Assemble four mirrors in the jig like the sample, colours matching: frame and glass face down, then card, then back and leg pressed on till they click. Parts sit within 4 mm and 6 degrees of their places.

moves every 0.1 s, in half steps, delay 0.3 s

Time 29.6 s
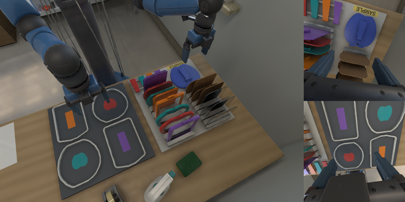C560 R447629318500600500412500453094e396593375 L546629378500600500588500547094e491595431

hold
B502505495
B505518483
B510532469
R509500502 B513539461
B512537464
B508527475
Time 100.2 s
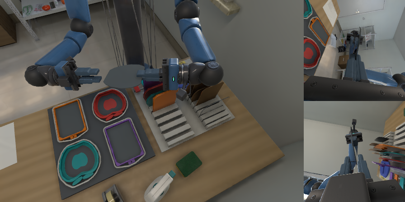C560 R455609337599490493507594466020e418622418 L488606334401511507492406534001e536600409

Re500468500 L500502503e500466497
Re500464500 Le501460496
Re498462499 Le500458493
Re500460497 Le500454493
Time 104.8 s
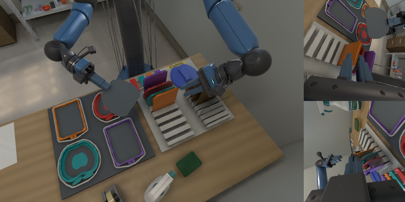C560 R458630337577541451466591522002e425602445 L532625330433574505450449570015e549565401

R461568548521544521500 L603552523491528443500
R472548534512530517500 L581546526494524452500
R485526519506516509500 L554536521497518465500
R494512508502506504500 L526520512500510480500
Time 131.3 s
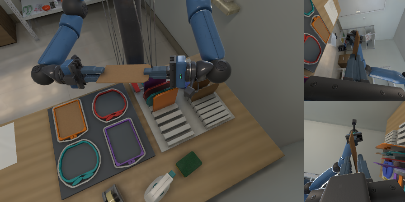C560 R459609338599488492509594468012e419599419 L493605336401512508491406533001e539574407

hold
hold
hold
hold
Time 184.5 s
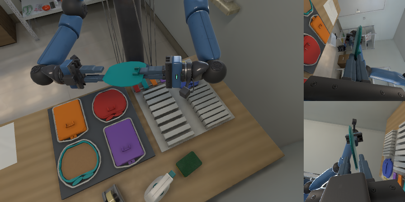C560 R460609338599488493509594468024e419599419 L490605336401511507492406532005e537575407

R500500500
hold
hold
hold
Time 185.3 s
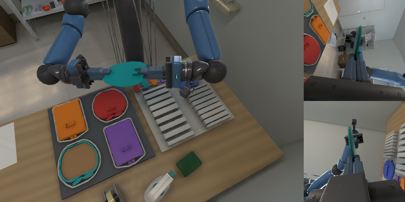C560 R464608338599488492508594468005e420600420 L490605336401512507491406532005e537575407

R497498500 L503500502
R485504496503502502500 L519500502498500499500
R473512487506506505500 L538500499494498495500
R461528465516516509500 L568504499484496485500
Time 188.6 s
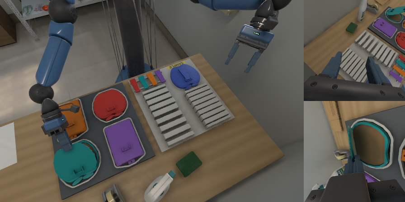C560 R419659285532562429475578557005e415591399 L574611345463573442417502556060e551593440

hold
hold
R499502502
R498514506508500503500
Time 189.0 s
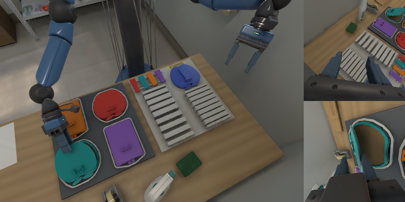C560 R419659285532562429475578557036e415591399 L574611345463573442417502556060e551593440

R496528509517500508500
R494542511524500511500
R495552514529500515500
R494544511526500512500
R496530509518500509500
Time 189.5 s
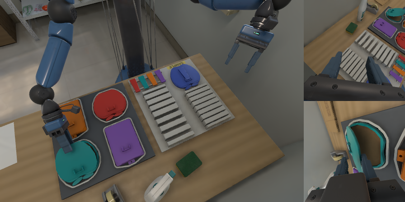C560 R419662286530567432473574561036e415590398 L574610345463573442417502556060e551593440

R496516512511500506500
R495506514
R492500517
R492496517
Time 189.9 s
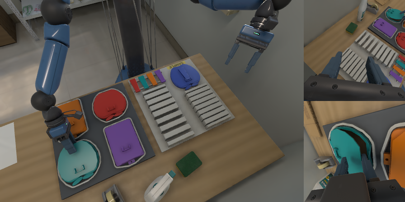C560 R417672289524581446467559574036e415585389 L574611345463573443417502556060e551593440

R492488517
R493476515500496503500
R498464506500486507500
R503454492497474513500
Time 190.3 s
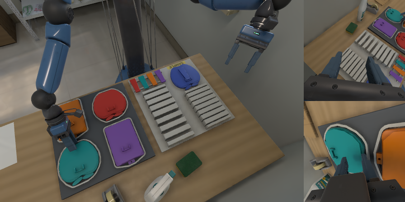C560 R416673292523582448466557575036e415588393 L574610345463573442417502556060e551593440

R507452480495460524500
R512452474493448530464
R513452470493444532500
R513454470493442532500
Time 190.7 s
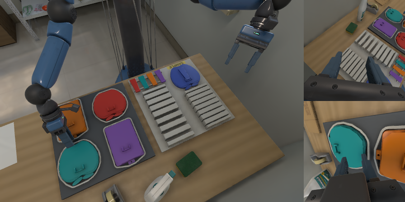C560 R415665293524583449455556570036e416590397 L574610345463573442417502556060e551593440

R515450471493442532500
R512450474493442532500
R511448476493440532500
R511448476493440532500
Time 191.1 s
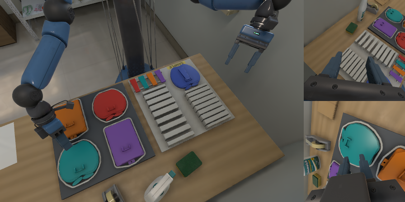C560 R418655287524586455420543541019e416586390 L574611345463573442417502556060e551593440

R511446476493442532500
R511448478494444531500
R509454482498452526500
R507464488497462520500
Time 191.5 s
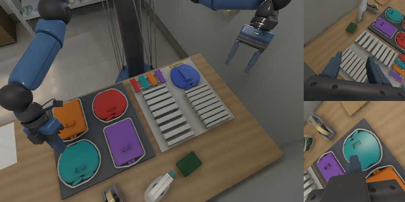C560 R421643281521589460402521497000e418581383 L574611345463573442417502556060e551593440

R505480494497480510500
R501494498500494503500
hold
hold
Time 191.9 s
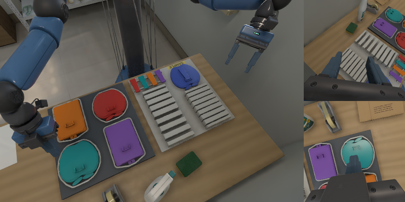C560 R423634277516592464408501461000e419576378 L574611345463573442417502556060e551593440

hold
hold
R500504500 L502504501
R500512500e500510503 L502512501e499510502
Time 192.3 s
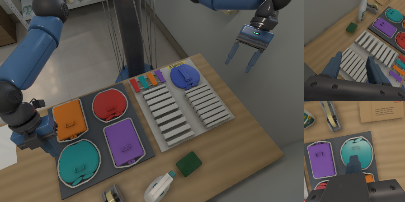C560 R423633277516592465409500459000e419575377 L574611345463573442417502556060e551593440

R500526500e500528503 L499526502e500526500
R499540502e500542503 L499538502e500540500
R500548500e500544503 L500548500e499544502
R498552499e500542500 L501554498e499542502
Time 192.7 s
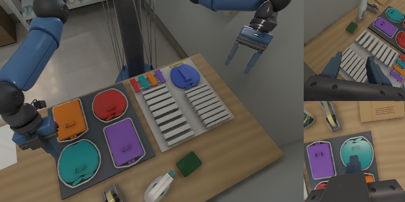C560 R423635277516592465409500459000e419576377 L575613345463573442417502556060e551594440

R500546500e500542500 L500548500e499542502
R500542500e502542501 L500542500e500542500
R500540500e502542501 L499538502e500542500
R500542500e502542501 L499540502e500542500
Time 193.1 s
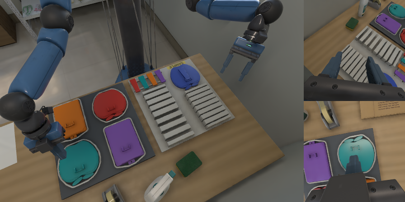C560 R423646277516592465409500459000e419585377 L575624345463573443417502556060e551603440

R500540500e500544503 L500540500e500542500
R500540500e500544503 L500542500e500542500
R500540500e500544503 L500540500e500542500
R499540502e500544503 L500538500e500542500
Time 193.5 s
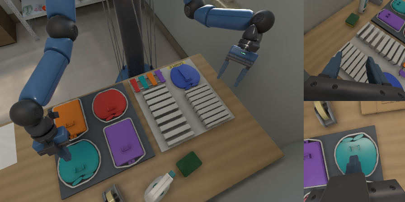C560 R423656277516592465409500459000e419594377 L574633345463573443417502556060e551613441

R499532502e500544503 L500532500e501540498
R500520500e500534503 L500520500e502530497
R500508500
hold
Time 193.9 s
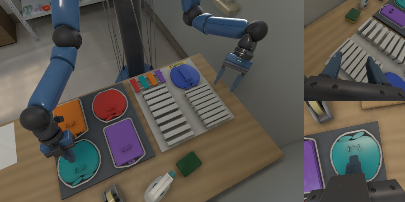C560 R423665277516592465409500459000e419604377 L574642345463573442417502556060e551622440

hold
hold
hold
R500514500
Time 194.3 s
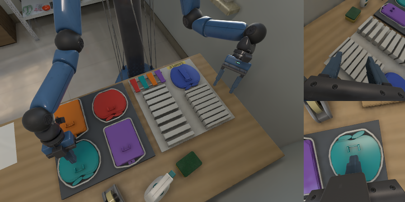C560 R423666277516592465409500459000e419608377 L575644345463573442417502556060e551626440

R500530500497500500500
R500540500
R500544503
R499538502
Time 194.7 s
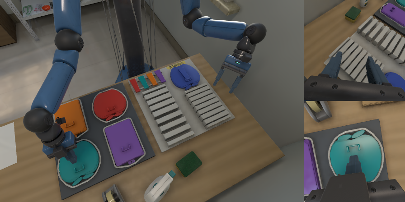C560 R423668277516592465409500459000e419608377 L575644345463573442417502556060e551626440

R498532503
R498538506 L500502500
R497546508
R498550506
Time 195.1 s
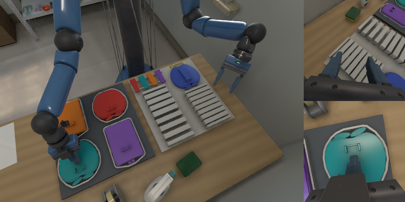C560 R423675277516592463409499459000e419608376 L575643345463573442417502556060e551626440

R498552506
R498554506
hold
hold
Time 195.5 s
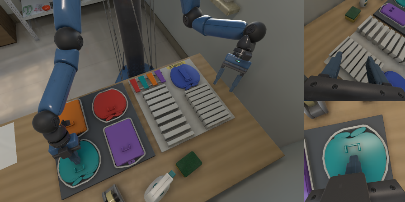C560 R423675277516591461409499459000e419607376 L575643347463573442417502556060e551626440

R498534506
R501512506
R516488509
R536464515504500501500
R565458527503500502500
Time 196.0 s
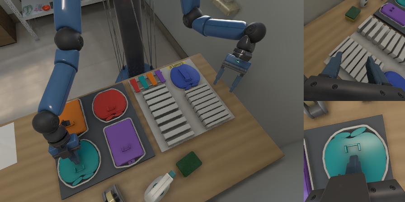C560 R423675277516591462409499459000e419608376 L575644346463573442417502556060e551626440

R591476542503500502500
R605492547506500502500
R610500546506500502500
R610506546506500502500
